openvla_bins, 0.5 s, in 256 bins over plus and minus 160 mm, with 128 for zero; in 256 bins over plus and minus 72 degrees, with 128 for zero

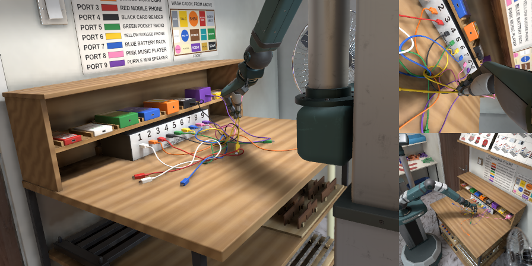R 124 -63 1153, 27 79 55, -74 -19 64, 0, tips 16 43 126, 24 49 125, 7 49 127. Base. Camera 1117, -8 -96 -25

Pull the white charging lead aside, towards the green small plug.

132 126 135 128 129 128 0 128 128 128 128 128 128 128 128 128 128 128 128
